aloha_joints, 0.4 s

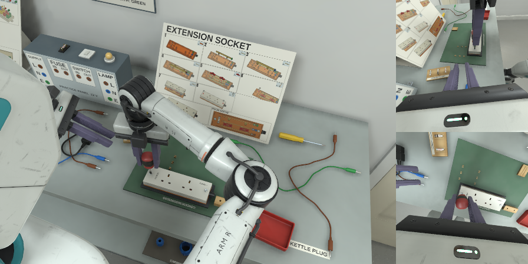R joints 89 14 -80 89 -91 100 63, 452 -15 98, 0 0 -100, 20 -98 0, 35. L joints 36 49 -26 112 -90 73 -32, 475 125 104, 24 -73 -64, -95 -31 0, 20. Torso joints 335. Camera 51 -293 821, 59 21 -78, 36 -93 3
[0.624, 0.848, -0.462, 1.956, -1.570, 1.274, -0.554, 0.16, 1.549, 0.239, -1.393, 1.547, -1.594, 1.741, 1.102, 0.27, 0.335]

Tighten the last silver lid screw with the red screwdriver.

[0.634, 0.847, -0.462, 1.955, -1.567, 1.281, -0.548, 0.16, 1.534, 0.238, -1.375, 1.551, -1.611, 1.755, 2.062, 0.20, 0.331]
